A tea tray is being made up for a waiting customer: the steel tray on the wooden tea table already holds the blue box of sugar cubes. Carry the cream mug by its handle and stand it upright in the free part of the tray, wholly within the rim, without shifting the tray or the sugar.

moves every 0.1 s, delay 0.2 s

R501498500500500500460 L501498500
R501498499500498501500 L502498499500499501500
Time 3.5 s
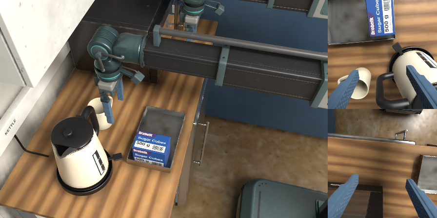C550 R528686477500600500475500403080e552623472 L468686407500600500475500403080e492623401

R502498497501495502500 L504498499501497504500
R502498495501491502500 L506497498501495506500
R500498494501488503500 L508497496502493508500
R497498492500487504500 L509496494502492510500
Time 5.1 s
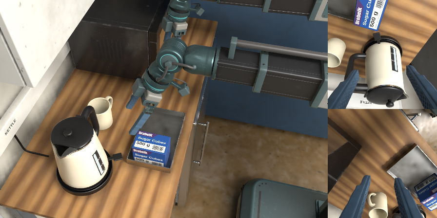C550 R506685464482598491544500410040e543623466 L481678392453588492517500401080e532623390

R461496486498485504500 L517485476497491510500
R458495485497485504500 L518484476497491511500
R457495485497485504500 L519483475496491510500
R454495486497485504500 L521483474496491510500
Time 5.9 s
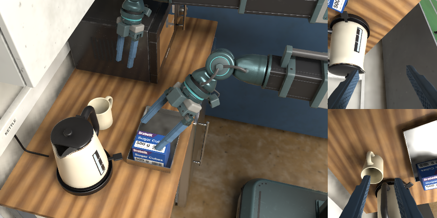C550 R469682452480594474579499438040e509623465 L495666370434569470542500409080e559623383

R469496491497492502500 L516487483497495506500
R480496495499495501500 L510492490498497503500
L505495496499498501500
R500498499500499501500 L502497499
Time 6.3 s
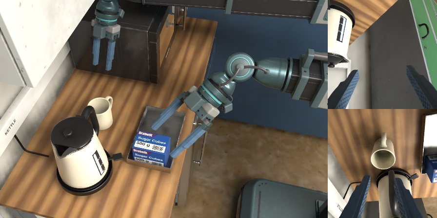C550 R453681448482593467587500451040e490623465 L503661362431561461550500413080e570623381

R502498500
hold
hold
hold
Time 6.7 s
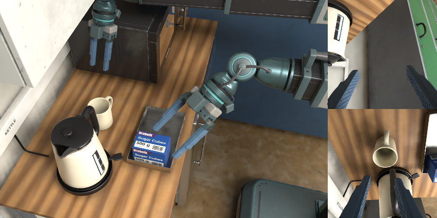C550 R452681447482593467588500453040e488623465 L503661362431560459551500414080e571623380

hold
L502498500
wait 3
R501500500 L501500500
R501505500e499507500 L501505500e500507500
R501512500e499514500 L501512500e500514500
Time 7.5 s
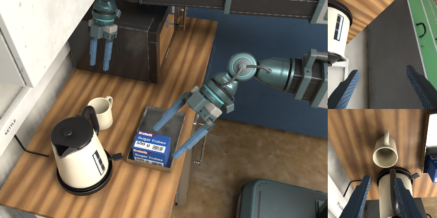C550 R452681448482593467588500452040e488623465 L503661362431560459551500414080e571623380

R501519500e498519500 L501519500e500519500
R501524500e498522498 L501524500e499522499
R501527500e497523497 L502527500e498523499
R501526499499500500500e497522498 L502526500e499522499
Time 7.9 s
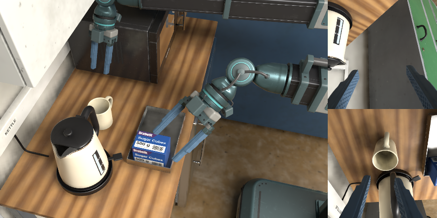C550 R452686448482593467588500452040e488628465 L503666362431560460551500414080e571628380

R501526500e498522499 L501525500e499522499
R501526500e499522499 L501524500499500502500e499522500
R501526500e500522500 L501523500e500522500
R502525500e500522500 L501523500e500522500
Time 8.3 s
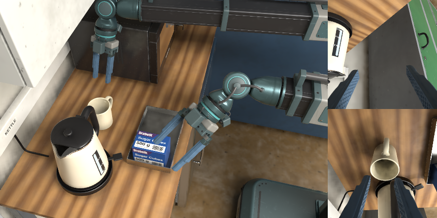C550 R452697447483593468588500452040e487638465 L503677362432562460551500414080e570638380

R502525500e500522500 L501524500e499522500
R501525500e500522500 L501523500e500522500
R500522500e500522501 L501520500e501522500
R501515500e501519503 L501514500e502519501
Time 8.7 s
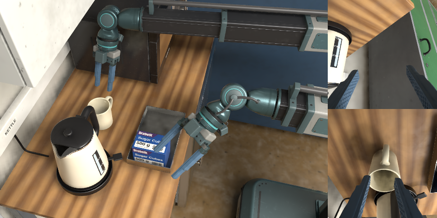C550 R452707447483593468588500452040e487648465 L503687362432561460551500414080e570648380

R501506501e501509502 Le501509501
R501499500
hold
hold
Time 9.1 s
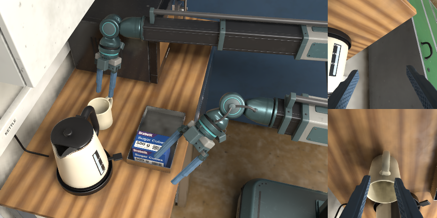C550 R452714448482593467588500452040e488656465 L503694362431560459551500414080e571656380

hold
R503499500500499500500
R505498500500498500500
R506498500500497500500
R506498500500497500500
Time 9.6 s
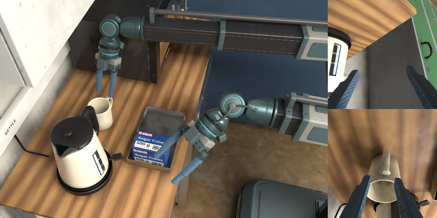C550 R452714447483593467588500453040e488655465 L503693362431560460551500414080e571655380

hold
hold
hold
hold
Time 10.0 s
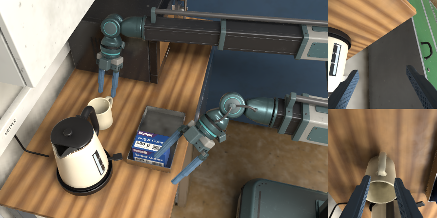C550 R454714447484593466590500456040e489655466 L503693362431560459551500414080e571655380

R501499500 L501499500
R501503500e500505500 L501503500e500505500
R501511500e500512500 L501511500e500512500
R501519500e500519499 L501519500e499519500
R501525500e499523498 L501525500e499523499
R501527500e499523497 L501528500e498523499
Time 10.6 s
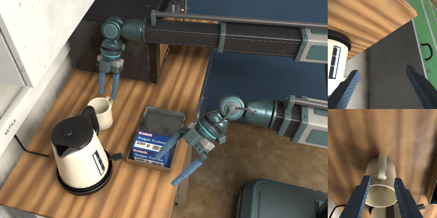C550 R454717447484593466590500456040e488658466 L503697362431560460551500414080e571658380

R501526500e499522498 L501526500e498522499
R501526500e500522499 L501524500e499522500
R501522500e501522501 L502520500e501522500
R501516500e502519503 L501514500e502519501
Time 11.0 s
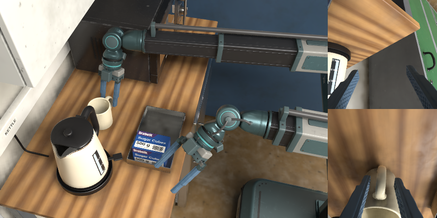C550 R454728447485593468590500456040e488668465 L503708362432561460551500414080e570668380

R501506500499500501500
R501499500 L501499500
hold
hold
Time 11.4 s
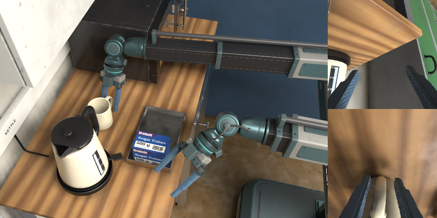C550 R454734447484593466590500456040e489676466 L503713362431560459551500414080e571676380

hold
R501498500500500500460
hold
hold
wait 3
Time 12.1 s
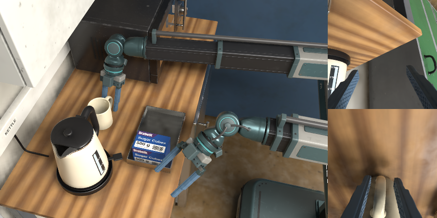C550 R454734447484593466590500456031e489675466 L503713362431560459551500414080e571675380

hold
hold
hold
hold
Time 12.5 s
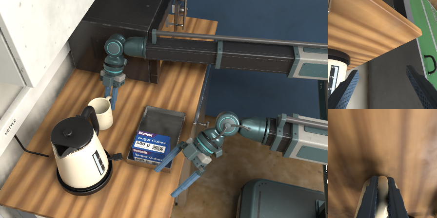C550 R454734448484593466590500456014e489675466 L503713362431560459551500414080e571675380

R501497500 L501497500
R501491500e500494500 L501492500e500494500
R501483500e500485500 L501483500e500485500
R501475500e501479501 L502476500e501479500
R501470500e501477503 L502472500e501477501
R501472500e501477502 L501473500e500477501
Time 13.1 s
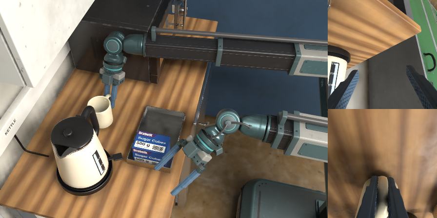C550 R454730448484593467590500456014e489672465 L503709362431560459551500414080e571672380

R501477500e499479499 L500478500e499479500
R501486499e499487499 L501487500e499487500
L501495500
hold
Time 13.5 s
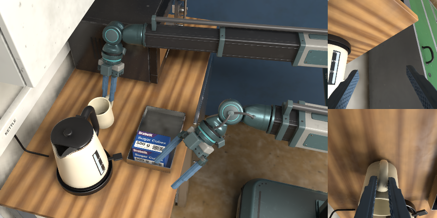C550 R454720448484593466590500456018e489662466 L503699362431560459551500414080e571662380

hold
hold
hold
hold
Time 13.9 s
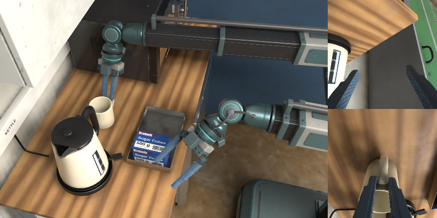C550 R454720448484593467590500456020e489661466 L503699362431560459551500414080e571661380

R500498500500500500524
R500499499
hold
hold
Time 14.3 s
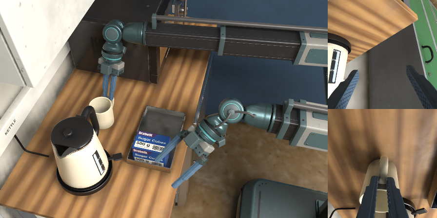C550 R454720448484593466590500456014e489661466 L503699362431560459551500414080e571661381

hold
hold
hold
R502498501501500500500
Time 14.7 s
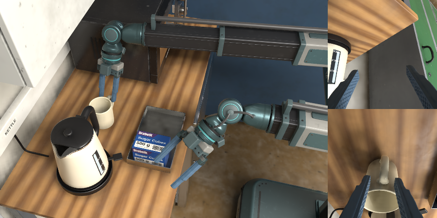C550 R453720447484593466590500456040e488662466 L503699362431560459551500414080e571662380

R503499502
R504500503502500500500
R504500503502500499500
R503499502
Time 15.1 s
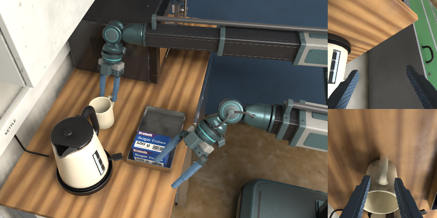C550 R454720448484593467590500456040e489661465 L503699362431560459551500414080e571661380

hold
hold
hold
hold
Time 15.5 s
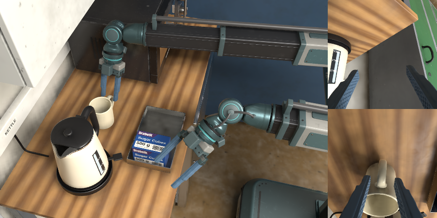C550 R455721449485594469590500456040e489661465 L503699362431560459551500414080e571661380

hold
R501501500 L501501500
R501508500e500510499 L501508500e500510500
R501517500e500517498 L501517500e499517500
R501522500e500522498 L501522500e499522499
R501523500e500523498 L501523500e499523500
R501518500e500520499 L501518500e500520500
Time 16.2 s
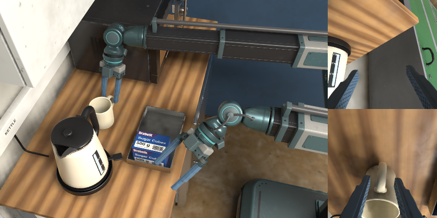C550 R455724449485594469590500456040e489665465 L503703362431560460551500414080e571665380

R501510500e500512499 L501510500e500512500
hold
hold
hold
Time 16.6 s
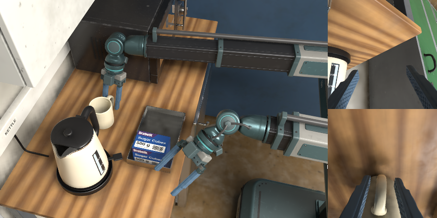C550 R455733449485594469590500456040e489674465 L503712362431560459551500414080e571674380

hold
R501498500500500500460
hold
hold
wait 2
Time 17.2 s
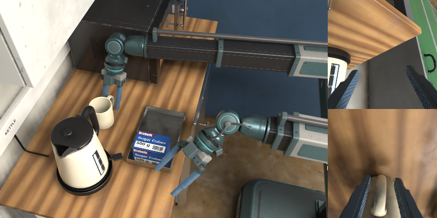C550 R455733449485594469590500456040e489674465 L503711362431560459551500414080e571674380

hold
hold
hold
hold
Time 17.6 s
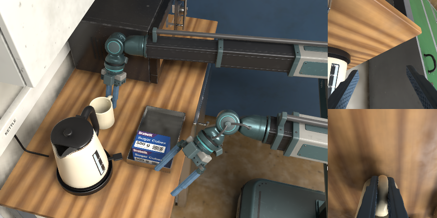C550 R455733449485594469590500456014e489674465 L503711362431560459551500414080e571674380

hold
R501495500e500497499 L501495500e500497500
R501488500e500490499 L501488500e500490500
R501479499e501482500 L501480500e500482500
R501473500e501478501 L502474500e501478500
R501471500e502477503 L502472500e501477500
R501473501e501477502 L501475500e500477500
